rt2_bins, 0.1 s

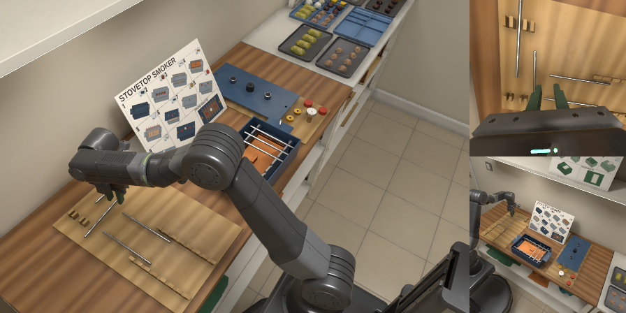R 682 88 94, -1 0 -100, -96 -26 1, 24. Base. Camera 95 477 1036, 31 -58 -75, -84 -54 7

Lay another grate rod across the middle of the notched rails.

0 136 141 125 127 129 120 200 128 128 128
